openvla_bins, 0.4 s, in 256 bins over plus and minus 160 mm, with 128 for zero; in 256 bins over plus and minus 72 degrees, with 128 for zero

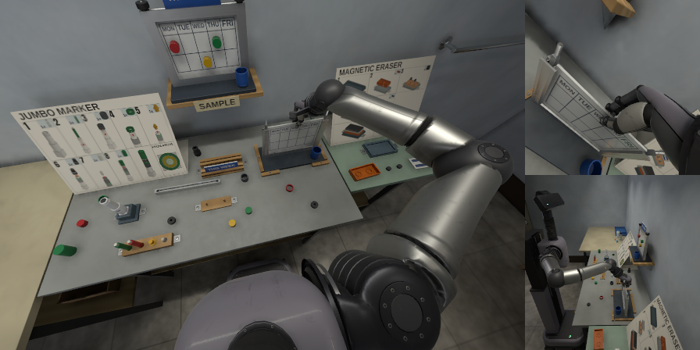R 122 -183 625, -6 52 85, -20 -84 50, 0, tips 13 31 104, 20 44 106, 6 44 105, -8 37 46. Base. Head -12 59. Camera 1411, 0 -52 -86

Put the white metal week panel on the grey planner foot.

128 128 128 128 128 128 50 129 121 128 128 138 128 128 137 128 128 127 130 128 128 128 128 128
